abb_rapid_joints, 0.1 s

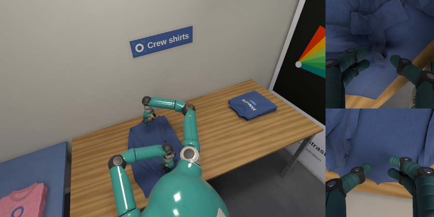R joints 117 88 -75 88 99 -93 -48, 563 -392 154, 11 -2 -99, 26 97 0, 25, tips 0 -21 145, 12 20 147, -12 21 147. L joints 143 5 -84 100 -71 78 -65, 227 -166 55, 1 10 -99, -99 11 0, 33, tips 0 26 145, 12 -24 147, -12 -24 147. Torso joints 362. Base. Camera -217 260 1185, 51 -54 -67, -79 -61 -11
T_ROB_R: MoveAbsJ [116.8,88.3,-75.0,88.1,99.2,-92.8,-47.9], vmax, fine, tool0;
T_ROB_R: g_MoveTo 24.6;
T_ROB_R: Set_thumb [0.0,-21.2,145.4];
T_ROB_R: Set_index [11.5,20.4,146.8];
T_ROB_R: Set_middle [-11.5,20.5,146.6];
T_ROB_L: MoveAbsJ [143.3,5.5,-84.4,100.3,-70.6,78.0,-64.8], vmax, fine, tool0;
T_ROB_L: g_MoveTo 32.7;
T_ROB_L: Set_thumb [0.0,25.6,145.4];
T_ROB_L: Set_index [11.5,-24.3,146.6];
T_ROB_L: Set_middle [-11.5,-24.3,146.8];
Set_torso [361.6];
Set_base [0.0,0.0,0.0];

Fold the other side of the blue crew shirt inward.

T_ROB_R: MoveAbsJ [116.8,88.0,-75.0,87.9,99.1,-92.8,-47.8], vmax, fine, tool0;
T_ROB_R: g_MoveTo 25.2;
T_ROB_R: Set_thumb [0.0,-21.7,145.4];
T_ROB_R: Set_index [11.5,20.4,146.5];
T_ROB_R: Set_middle [-11.5,20.9,146.7];
T_ROB_L: MoveAbsJ [143.4,5.8,-84.3,100.4,-70.3,78.1,-64.2], vmax, fine, tool0;
T_ROB_L: g_MoveTo 32.5;
T_ROB_L: Set_thumb [0.0,25.3,145.3];
T_ROB_L: Set_index [11.5,-24.4,146.4];
T_ROB_L: Set_middle [-11.5,-24.0,146.8];
Set_base [0.0,-0.2,0.0];
